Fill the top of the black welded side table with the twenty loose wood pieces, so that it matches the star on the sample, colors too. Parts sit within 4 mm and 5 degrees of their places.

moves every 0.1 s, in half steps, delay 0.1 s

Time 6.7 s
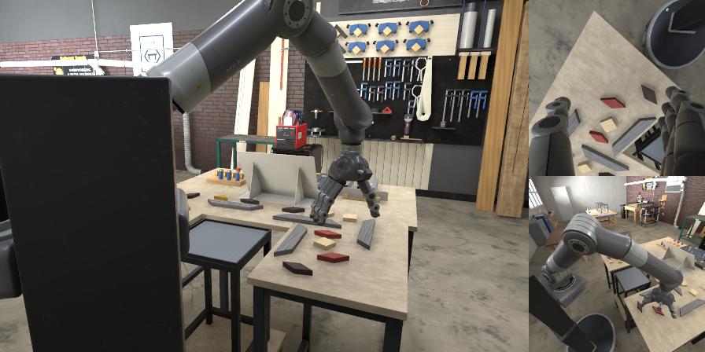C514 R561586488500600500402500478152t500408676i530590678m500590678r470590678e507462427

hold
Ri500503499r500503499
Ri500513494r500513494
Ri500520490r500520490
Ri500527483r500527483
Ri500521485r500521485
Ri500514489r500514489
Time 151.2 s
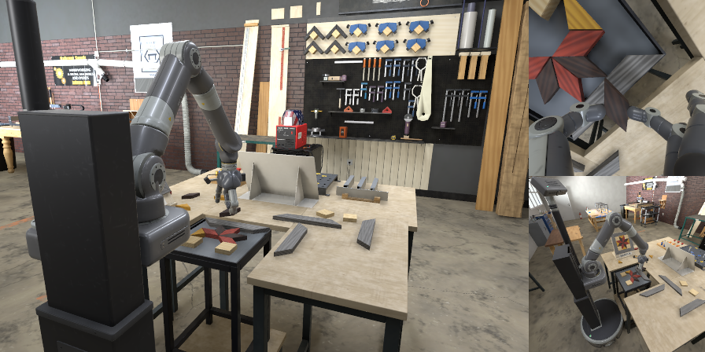C514 R466619582500600504464496593032t500471658i530615664m500526660r470615664e438479520

R484500399498450501500
R484502399498450501500
R484502399498450501500
R484502404498450501500
R485502408498452501500
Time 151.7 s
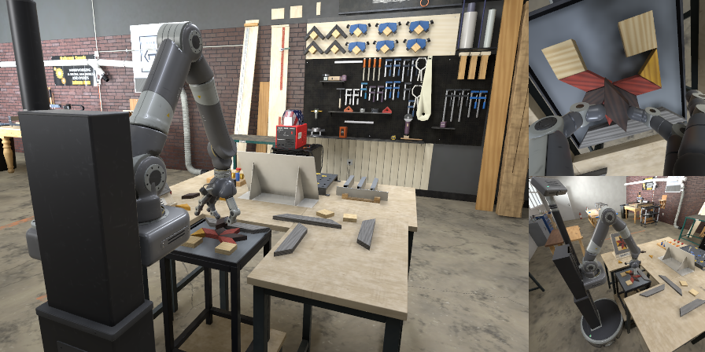C514 R461619554497600504423496564032t500471658i530615664m500526660r470615664e442468503

R487510420498460501500
R490522440500470503500
R494528462498482501500
R498526484
R498518497
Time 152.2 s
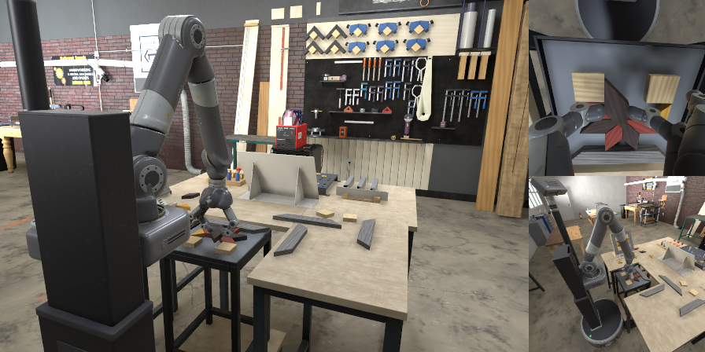C514 R459624537496600502408495538032t500471658i530615664m500526660r470615664e446466496

R500508500500500500500
hold
hold
hold
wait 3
R500502500500498500500
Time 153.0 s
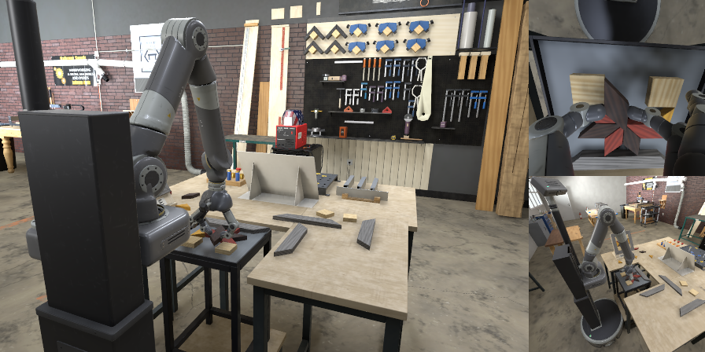C514 R459626537496600502408495538032t500471658i530615664m500526660r470615664e447467498

R500506500
R500508500502498499500
R500510500
R500510500
R500510500
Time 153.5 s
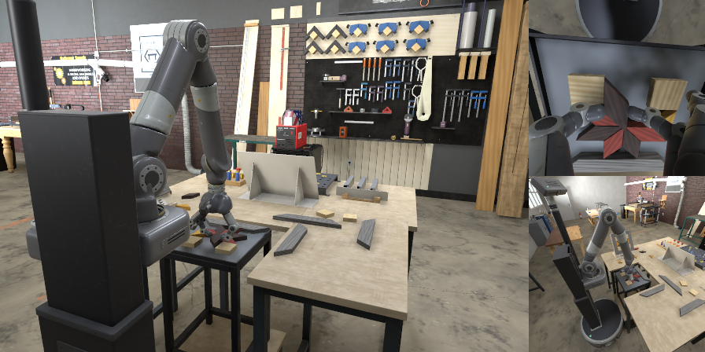C514 R458628537496600503407496537032t500471658i530615664m500526660r470615664e448468499

R500510500
R500510500
hold
hold
hold
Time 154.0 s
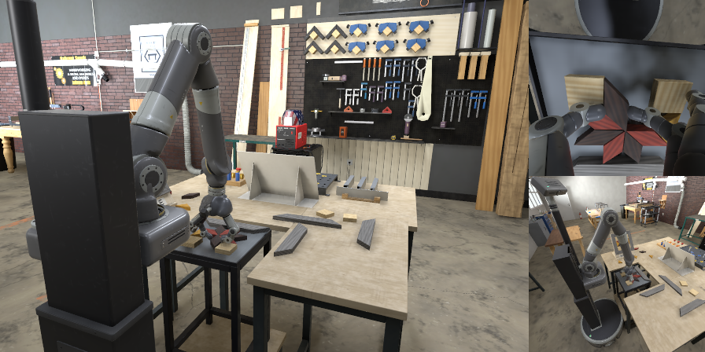C514 R459630537496600503407496537032t500471658i530615664m500526660r470615664e449469501

Rt500501499m500499500
hold
Rt500499500m500501500
Rt500497500m500502499
Rt500496500m500504499
Ri500504497m500504500r500504497
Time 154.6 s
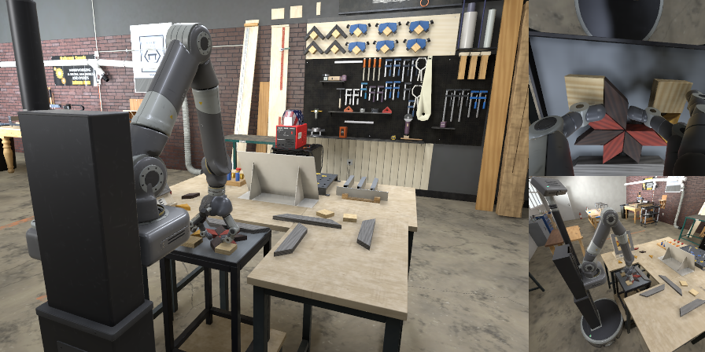C514 R459630537496600503407496537034t500470658i530615664m500527660r470615664e449469501

Ri500507495r500507495
Ri500507495r500507495
Ri500506496r500506496
hold
Ri500501499r500502498
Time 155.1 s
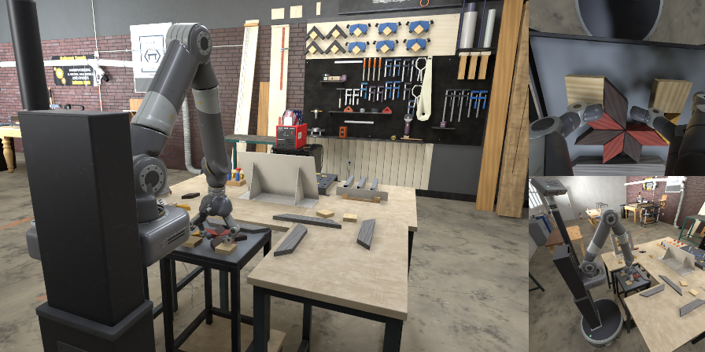C514 R459630537496600503407496537041t500467658i530623658m500531660r470623659e449469501

Ri500501499
hold
R500498500t500496501i500503497m500504501
R500482503t500494505m500508506
R500464510
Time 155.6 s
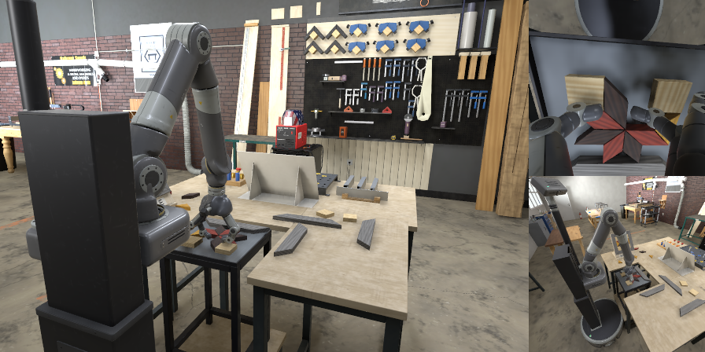C514 R459630537496600503407496537044t500465658i530623659m500533661r470624657e449469501

R498458540503500498500i500503497
R496464571506502498500i500504496e471494502
R494480590506502498500
R492492599508500497500
R494498600509500496500
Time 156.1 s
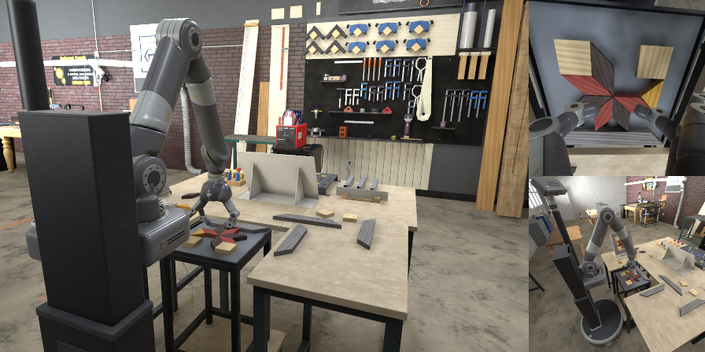C514 R457621554498600507407496537055t500461663i530622659m500539666r470625657e443467500

R494500600509502496500t500499500
R492502599509502496500
R494502600509500496500t500499500
R494500600510500497500t500499500
R494500600510502497500
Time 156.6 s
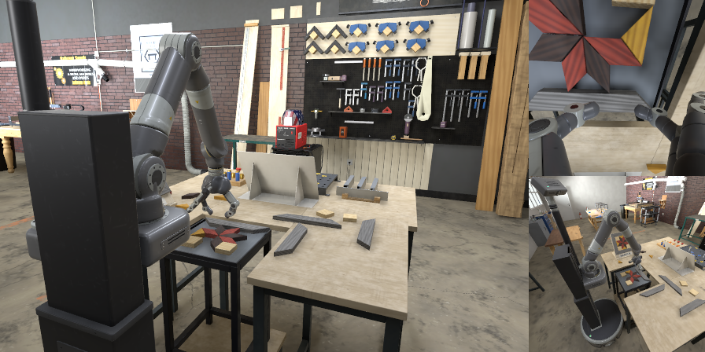C514 R456621583502599514408497538056t500460663i530622659m500539666r470625657e440474513

R494502600511502494500
R491502600511500494500
R492500599510500497500
R494500600510500497500
R495502602511502494500
